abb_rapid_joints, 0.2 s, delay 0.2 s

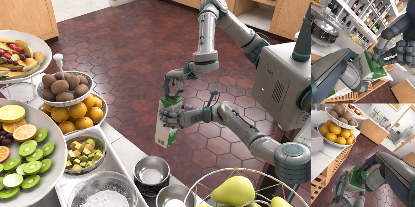R joints 135 20 63 100 54 124 -89, 522 -77 193, 13 2 -99, 40 -91 4, 17, tips 6 32 120, 23 60 121, 7 67 123, -8 28 64, -17 31 56. L joints 89 36 73 127 -32 83 -16, 528 -80 128, 52 -84 -15, -85 -53 2, 59, tips 4 -12 121, 22 -85 123, 5 -87 123, -12 -90 119, -28 -100 99. Torso joints 790. Camera 824 726 833, -22 -75 -62, -96 29 0
T_ROB_R: MoveAbsJ [134.7,20.2,63.4,99.7,53.9,123.9,-89.0], vmax, fine, tool0;
T_ROB_R: g_MoveTo 17.0;
T_ROB_R: Set_thumb [6.4,31.8,120.0];
T_ROB_R: Set_index [23.5,60.4,121.2];
T_ROB_R: Set_middle [6.6,67.3,122.8];
T_ROB_R: Set_ring [-8.0,28.2,63.9];
T_ROB_R: Set_little [-17.2,31.2,55.7];
T_ROB_L: MoveAbsJ [89.1,35.8,72.6,126.5,-32.4,83.1,-16.4], vmax, fine, tool0;
T_ROB_L: g_MoveTo 59.4;
T_ROB_L: Set_thumb [3.9,-11.8,121.0];
T_ROB_L: Set_index [21.7,-85.2,123.1];
T_ROB_L: Set_middle [5.0,-87.2,122.9];
T_ROB_L: Set_ring [-12.2,-90.0,119.5];
T_ROB_L: Set_little [-28.4,-99.8,99.2];
Set_torso [790.0];

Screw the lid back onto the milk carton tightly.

T_ROB_R: MoveAbsJ [135.1,20.3,63.3,99.9,54.0,124.3,-89.0], vmax, fine, tool0;
T_ROB_R: g_MoveTo 2.9;
T_ROB_R: Set_thumb [21.8,53.0,111.8];
T_ROB_R: Set_index [21.7,53.9,119.6];
T_ROB_R: Set_middle [5.8,52.7,117.4];
T_ROB_R: Set_ring [-8.0,28.2,62.8];
T_ROB_R: Set_little [-16.9,31.3,56.2];
T_ROB_L: MoveAbsJ [89.0,36.0,72.9,126.5,-32.2,83.1,-16.3], vmax, fine, tool0;
T_ROB_L: g_MoveTo 44.8;
T_ROB_L: Set_thumb [13.9,-48.4,111.5];
T_ROB_L: Set_index [20.6,-70.9,123.1];
T_ROB_L: Set_middle [5.0,-73.1,120.8];
T_ROB_L: Set_ring [-12.5,-86.1,119.8];
